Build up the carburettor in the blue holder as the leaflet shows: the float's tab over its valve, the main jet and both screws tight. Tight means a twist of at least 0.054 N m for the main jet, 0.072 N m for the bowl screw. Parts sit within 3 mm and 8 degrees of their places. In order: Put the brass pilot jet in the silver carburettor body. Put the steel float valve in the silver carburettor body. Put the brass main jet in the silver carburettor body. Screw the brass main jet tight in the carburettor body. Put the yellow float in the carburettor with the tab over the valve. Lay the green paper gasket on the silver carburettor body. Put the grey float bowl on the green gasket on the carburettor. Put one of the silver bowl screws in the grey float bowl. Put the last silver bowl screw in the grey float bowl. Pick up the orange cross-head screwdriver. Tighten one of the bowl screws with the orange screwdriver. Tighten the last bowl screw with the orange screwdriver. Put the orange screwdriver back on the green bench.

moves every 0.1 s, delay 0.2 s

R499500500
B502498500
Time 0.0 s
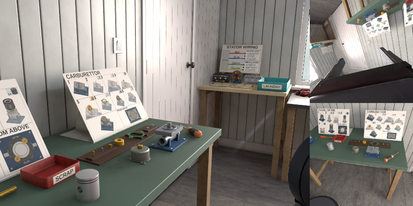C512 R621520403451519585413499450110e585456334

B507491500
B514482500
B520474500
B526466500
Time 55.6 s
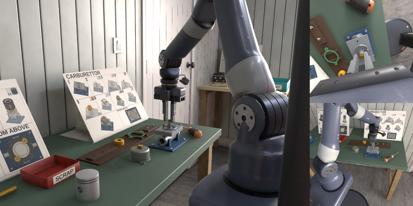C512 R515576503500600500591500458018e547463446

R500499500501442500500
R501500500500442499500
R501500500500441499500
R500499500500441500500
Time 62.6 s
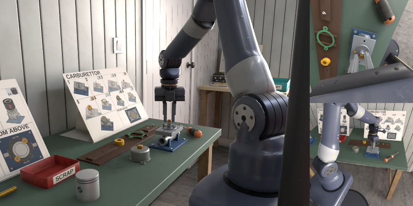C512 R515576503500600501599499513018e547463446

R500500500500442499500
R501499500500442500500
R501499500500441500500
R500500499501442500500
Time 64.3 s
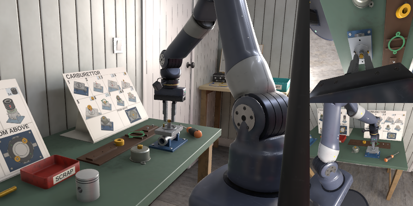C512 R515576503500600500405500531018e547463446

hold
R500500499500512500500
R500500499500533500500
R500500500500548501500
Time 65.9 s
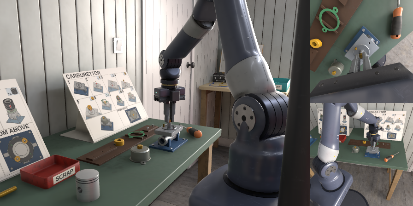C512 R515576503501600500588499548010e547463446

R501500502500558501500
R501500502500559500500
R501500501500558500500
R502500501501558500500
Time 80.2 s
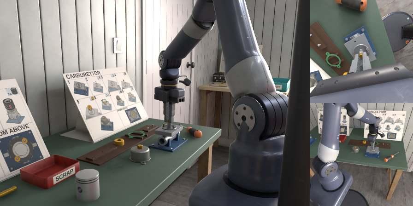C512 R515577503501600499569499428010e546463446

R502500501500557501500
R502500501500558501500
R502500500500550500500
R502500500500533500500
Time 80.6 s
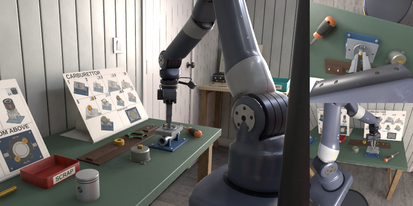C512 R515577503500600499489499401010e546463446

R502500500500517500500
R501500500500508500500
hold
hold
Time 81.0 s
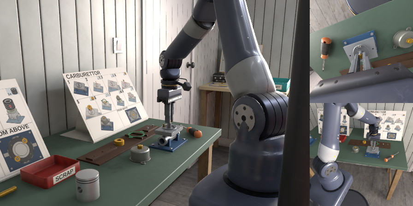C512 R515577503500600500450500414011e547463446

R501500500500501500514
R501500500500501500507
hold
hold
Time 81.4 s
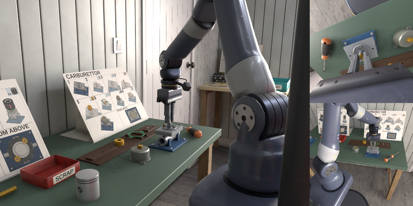C512 R515577503500600500448500415019e547463446

hold
hold
R501496500500500500534
R499491500500498500500
R493482499503492500500
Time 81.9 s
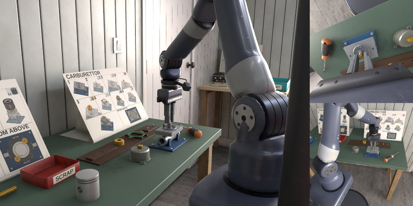C512 R515577503500600500448500415018e547463446

R486477498506484500500
R476482496510476501500
R469491496512470500500
R468497495512467498500
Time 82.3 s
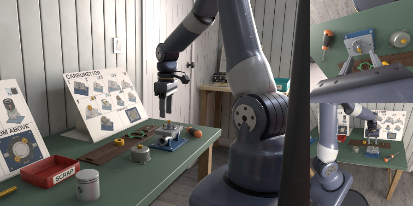C512 R512570503499600504459504409050e548461442

R469501496512466497500
R471505497510466495500
R472509497509466493500
R474511497508466491500
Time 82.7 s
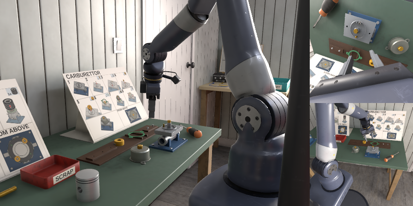C512 R498568501495598521507521403052e544460437

R475512496506467489500
R475514497504468487500
R474516497503467485500
R473518497502468484500
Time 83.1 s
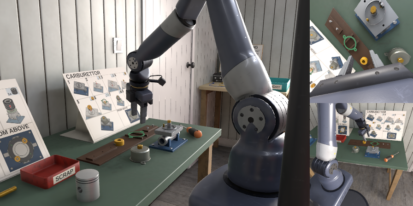C512 R484574500496595530563526426052e537463438

R473519497500470484500
R475522497499474486500
R480522497499481490500
R489516498500490495500
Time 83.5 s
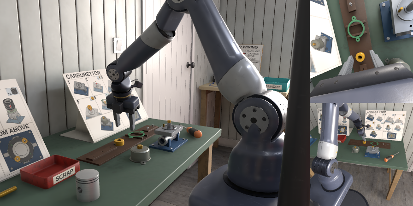C512 R472582499505595531593507465052e524470442

R497509500
hold
hold
hold
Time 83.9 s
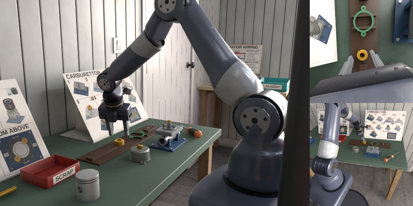C512 R468589498507595532597500478052e516476444

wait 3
R501506499
R501511499
R501511499
R501508499
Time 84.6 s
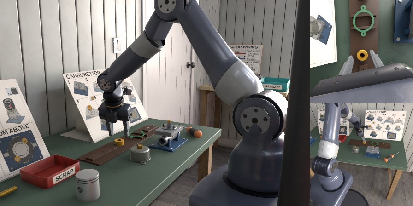C512 R468589498507595532597500477052e516477444

R501506500
R501504500
hold
hold
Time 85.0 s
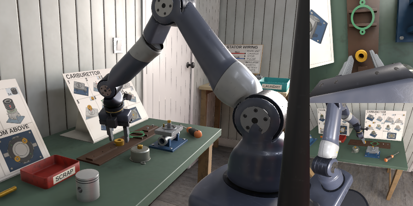C512 R468594498507595532597500477052e514479445

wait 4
R501499500500500500496
hold
hold
R501500500500500500496
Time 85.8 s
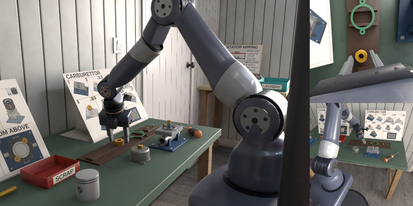C512 R468594498507595532597500477051e514479446

hold
R500499500500500500496
hold
R501499499500500500496
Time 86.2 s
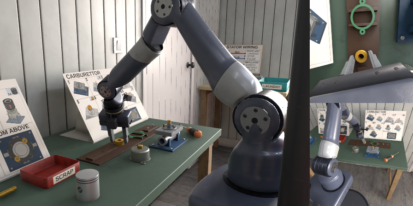C512 R468595498507595532597500477044e514479446

hold
R501500500500500500496
hold
hold
hold
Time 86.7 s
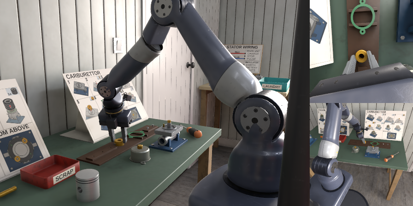C512 R468594498508595532597500477036e514479446

hold
R501496500
R503490500500498500500
R513479501500488501500
R524471503500477502500
R529469503500470503500
R529473503501466502500
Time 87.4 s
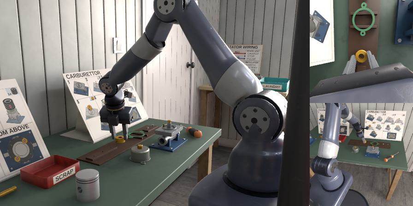C512 R469592498506595532598500481036e518475444

R528477503502465500500
R527480503502464499500
R527482503502464498500
R527484504502464497500
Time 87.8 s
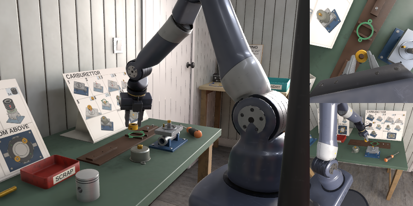C512 R482578499486594531594503534036e535464439

R528486503502465497500
R529488503501464497500
R533489504501464497500
R537490505500463498500
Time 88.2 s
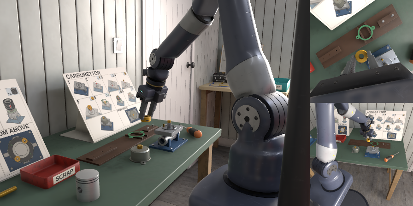C512 R492572501475594523568500573036e547459437

R537494504499468499500
R533501504499476500500
R522505502499486500500
R508506501
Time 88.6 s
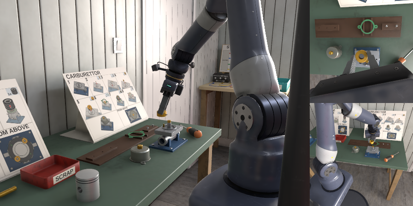C512 R509567502468595506516500599036e554458438

R501505500
R500502500501499500500
hold
R501500499500500500500
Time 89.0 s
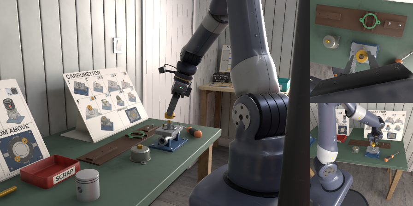C512 R515569503468595501504501600036e556459441

R500500499
hold
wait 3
R501506500
R500511500
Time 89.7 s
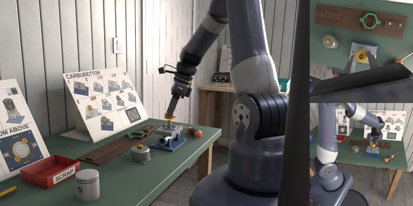C512 R515569503468595501503500600036e556459441

R500512500
R500509500
R501506499
R501504500
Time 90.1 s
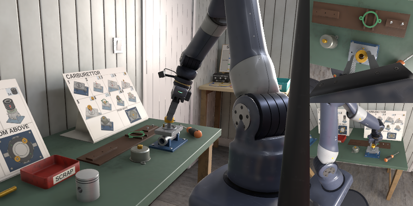C512 R514574503467595501503500600036e555460443

hold
R500500500
hold
hold
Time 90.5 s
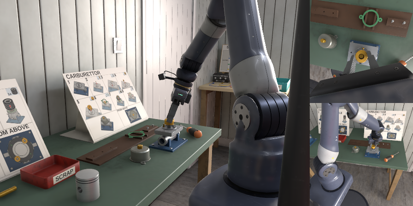C512 R514575503467595501503500600036e554461445

R501504500
R501508500
R500509500
R500507500
R501505500
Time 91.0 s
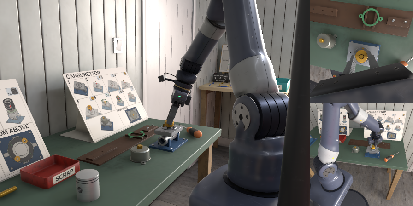C512 R515577503467595501503500600036e554461446

hold
hold
R501501500500500499515
R501501500500500499510
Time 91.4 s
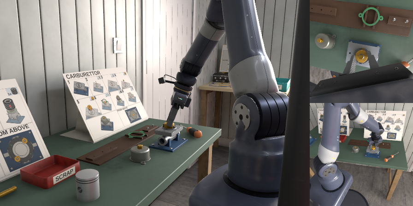C512 R514579503467594501504500600036e554462447

hold
hold
R500499499
hold
hold
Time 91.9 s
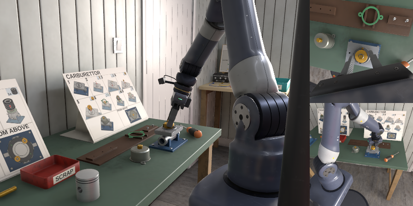C512 R515579503468595501504500600046e553462447

hold
R500496500500500501538
R499491501500499500500
R492483504502493498500
R482479509505485495500
R471486515507476492500
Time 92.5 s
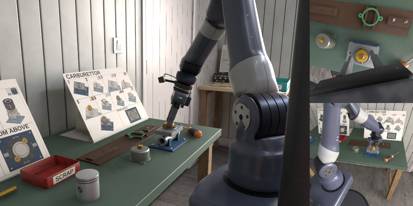C512 R514577503468595501503500600055e554462446

R464498520508469490500
R463509521507465489500
R466515519506464489500
R468521517505464490500
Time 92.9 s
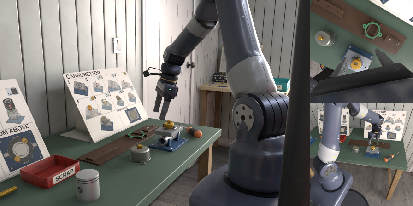C512 R503572510478598500468493595084e547464449

R469526517504466490500
R473527515502473492500
R478526512501481495500
R488518506501490498500
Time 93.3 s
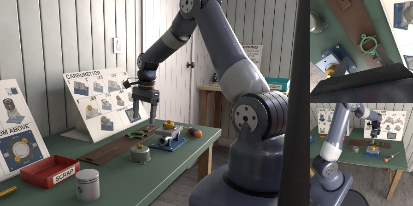C512 R488581518495600500423496564084e532476460

R497510501
hold
hold
R501499500
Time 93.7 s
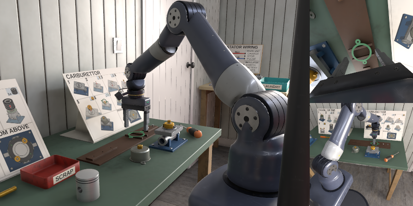C512 R482589521500600500412500548084e525484465

R501499500500500500500
hold
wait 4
R501506501
R502512502
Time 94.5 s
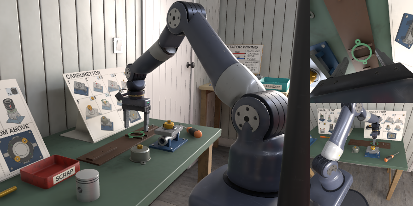C512 R482590521500600500413500548084e525484465

R502512501
R501508500
R500506499
R500504499
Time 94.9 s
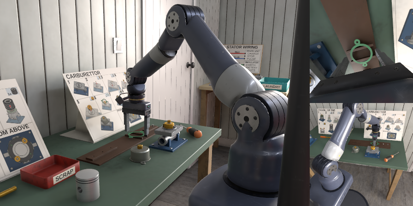C512 R482594522500600500413500548084e524486466

hold
R501500500
hold
hold
hold
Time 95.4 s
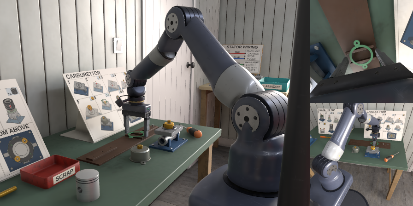C512 R482596522500600500413500548084e524487467

R501499499
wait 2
R501499500500500500497
R501499500500500500496
R501499499500500500497
hold
R500499499500500500497
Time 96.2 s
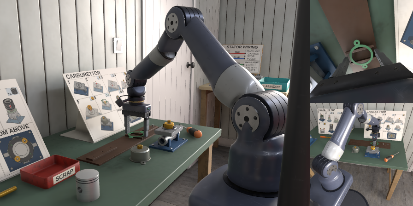C512 R482596522500600500413500548080e524487467

hold
R501499500500500500497
hold
R501499500500500500497
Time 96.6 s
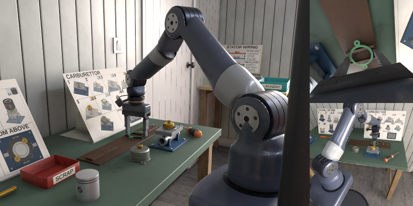C512 R482596522500600500413500548075e524487467

hold
R501500499500500500497
hold
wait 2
R501496499
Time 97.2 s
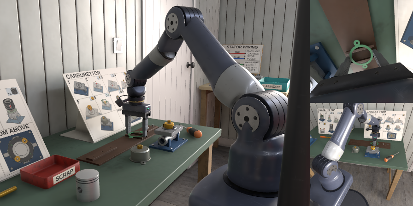C512 R482596522500600500413500548069e524487467

R501490499501500501500
R505475497503500502500
R511461494505500504500
R518455490507500505500
R524457487507500505500
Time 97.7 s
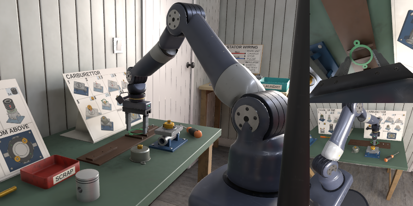C512 R483591521499600502413498548069e526483464

R531467482504500503500
R538477478501500500500
R543488476496499496500
R544497475493499494500
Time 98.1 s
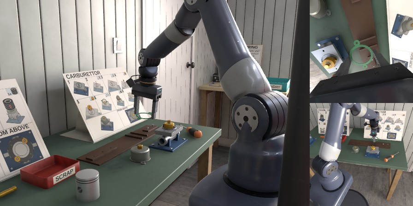C512 R493573516492599511413488548069e538468451

R538503478493500495500
R530505483494500497500
R517506491497500498500
R506507497
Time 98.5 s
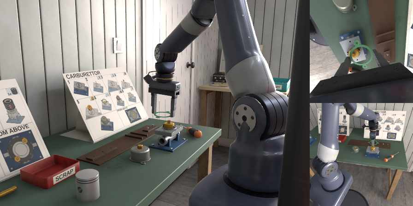C512 R511571505498600504412496548069e547462444

hold
R500501500
hold
hold
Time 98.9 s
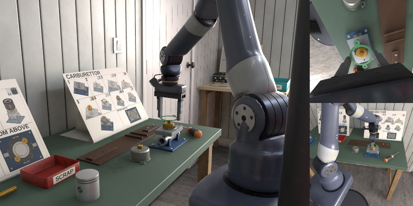C512 R515573503499600501412499548069e548462444

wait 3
R500509500
R501517500
R501518500500501500500
R501515500
R500511500
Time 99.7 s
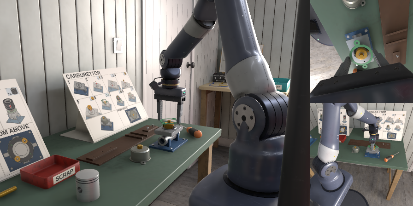C512 R515577503500600501412499548069e547463446

R500508500
hold
R501501500
hold
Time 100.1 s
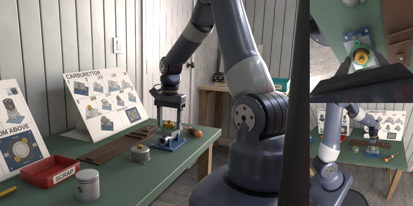C512 R515582503500600501413499549069e545465449

hold
R501501500500500500509
hold
hold
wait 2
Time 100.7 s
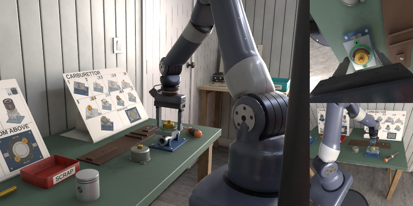C512 R515583503500600501413499549077e545465449

hold
R500495499500500500506
R500491499
R499486498500501501500
R497483494500504501500
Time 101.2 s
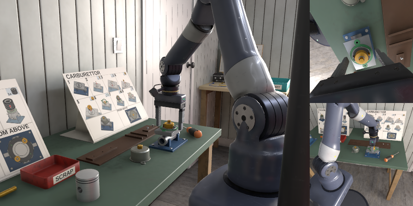C512 R515581503500600501413499549084e545465449

R487481481500515504500
R477483469500528507500
R475488465499535509500
R477494467497536510500
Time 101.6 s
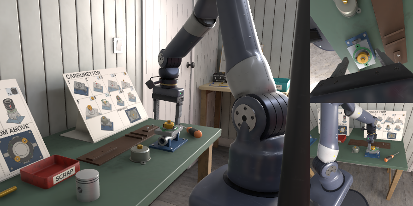C512 R512575499497600501418497558084e547461443

R477498468496536510500
R477501468495536510500
R477504467494536511500
R476508467493535511500
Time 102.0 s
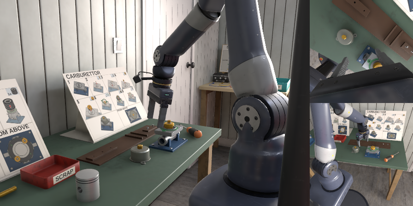C512 R500572483483599504467491594084e549458432

R479514471493528509500
R483518477494520506500
R490516486497511503500
R497510495
